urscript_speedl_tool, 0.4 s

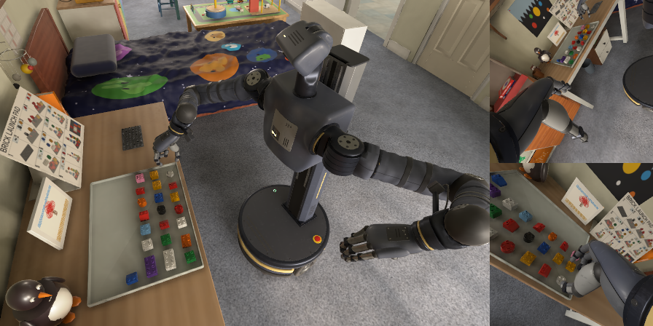R -288 773 705, -1 100 0, -92 -1 -39, 30, tips 15 15 124, 15 78 125, 6 43 74, -10 40 66, -21 39 60. L 312 618 276, 0 100 0, 98 0 -21, 96, tips 15 12 123, 21 -106 124, 4 -106 125, -13 -107 122, -28 -104 102. Base. Camera 902, 1 74 67, 100 -2 0

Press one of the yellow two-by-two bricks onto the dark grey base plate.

speedl(in_tool([0.173, 0.027, 0.118, 0.01, -0.01, 0.05]), a=5) # right
rq_move(174) # right
set_thumb([0.000, 0.000, 0.000]) # right
set_index([0.000, 0.000, 0.000]) # right
set_middle([0.000, 0.000, 0.000]) # right
set_ring([0.000, 0.000, 0.000]) # right
set_little([0.000, 0.000, 0.000]) # right
speedl(in_tool([0.000, 0.000, 0.000, 0.00, 0.00, 0.00]), a=5) # left
rq_move(0) # left
set_thumb([0.000, 0.000, 0.000]) # left
set_index([0.000, 0.000, 0.000]) # left
set_middle([0.000, 0.000, 0.000]) # left
set_ring([0.000, 0.000, 0.000]) # left
set_little([0.000, 0.000, 0.000]) # left
set_base([0.000, 0.000, 0.000])
